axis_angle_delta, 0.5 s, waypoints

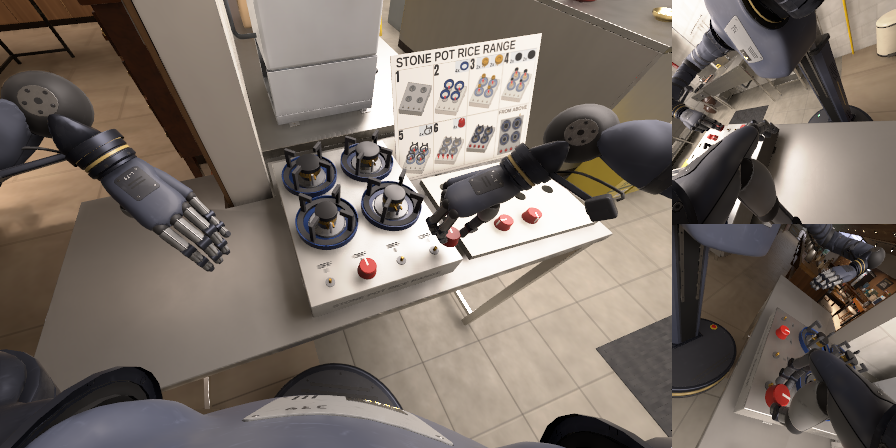R 409 -184 119, 0 0 -100, -20 98 0, 24, tips 15 26 124, 24 65 125, 6 66 125, -10 43 56, -22 42 51. L 320 280 160, 0 1 -100, 45 89 1, 96, tips 15 31 112, 21 -124 112, 4 -125 113, -12 -125 109, -29 -121 89. Base. Camera 123 7 526, 58 5 -82, 9 -100 0

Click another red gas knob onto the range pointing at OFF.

right position: -1.2 2.1 -0.1; rotation: 0.02 0.03 1.00 12.0; gripper: 0.9; thumb: 0.2 2.4 -0.8; index: -0.2 -1.2 -0.4; middle: -0.1 -1.1 -0.5; ring: 0.0 0.0 0.0; little: 0.0 0.0 0.0
left position: 0.0 0.0 0.0; thumb: 0.0 0.0 0.0; index: 0.0 0.0 0.0; middle: 0.0 0.0 0.0; ring: 0.0 0.0 0.0; little: 0.0 0.0 0.1
base: 0.0 0.0 0.0
